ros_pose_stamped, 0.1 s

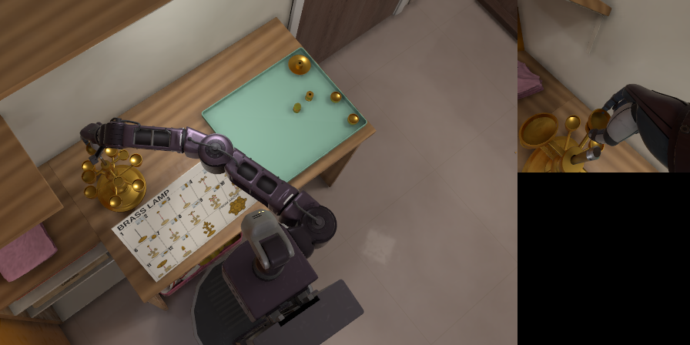R 628 200 257, -6 20 -98, 96 27 0, 21, tips 14 16 105, 13 61 105, 5 38 53, -8 36 47, -18 35 42. Base. Camera -34 166 1688, 23 -22 -95, -55 -83 6
pose: {position: {x: 0.6277, y: 0.2003, z: 0.2571}, orientation: {x: -0.603, y: -0.791, z: -0.061, w: 0.084}}
gripper: {position: 0.0212}
thumb: {thumb_x: 0.0138, thumb_y: 0.0159, thumb_z: 0.1046}
index: {index_x: 0.0127, index_y: 0.0614, index_z: 0.1052}
middle: {middle_x: 0.0053, middle_y: 0.0380, middle_z: 0.0531}
ring: {ring_x: -0.0081, ring_y: 0.0357, ring_z: 0.0469}
little: {little_x: -0.0185, little_y: 0.0353, little_z: 0.0424}
base: {forward: 0.0000, left: 0.0000, turn_left: 0.000}

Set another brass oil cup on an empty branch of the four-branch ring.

pose: {position: {x: 0.6274, y: 0.2008, z: 0.2489}, orientation: {x: -0.603, y: -0.791, z: -0.061, w: 0.084}}
gripper: {position: 0.0059}
thumb: {thumb_x: 0.0138, thumb_y: 0.0245, thumb_z: 0.1026}
index: {index_x: 0.0132, index_y: 0.0529, index_z: 0.1032}
middle: {middle_x: 0.0053, middle_y: 0.0376, middle_z: 0.0533}
ring: {ring_x: -0.0081, ring_y: 0.0358, ring_z: 0.0468}
little: {little_x: -0.0182, little_y: 0.0354, little_z: 0.0423}
base: {forward: 0.0001, left: -0.0001, turn_left: 0.000}
